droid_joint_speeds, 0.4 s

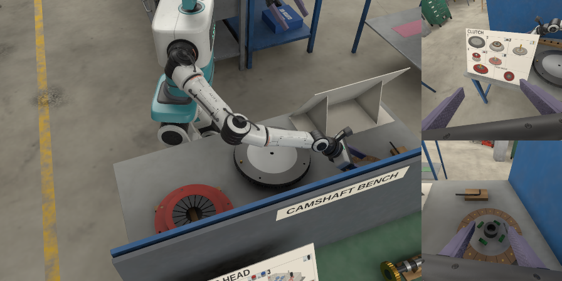R joints 66 47 -82 59 -111 21 14, 744 -387 69, 79 10 -61, 12 -99 0, 75. L joints 94 68 -71 127 -92 63 23, 482 160 346, 57 -47 -67, -64 -77 0, 128. Torso joints 362. Base. Camera 296 -1270 1203, -10 65 -75, 99 9 -5

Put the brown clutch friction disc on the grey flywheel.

[-0.10, -0.44, 0.15, -0.77, 0.80, -0.10, -1.03, 0.41, 0.00, 0.00, 0.00, 0.01, 0.00, 0.00, 0.00, 0.00, 0.000, 0.000, 0.000, 0.000]
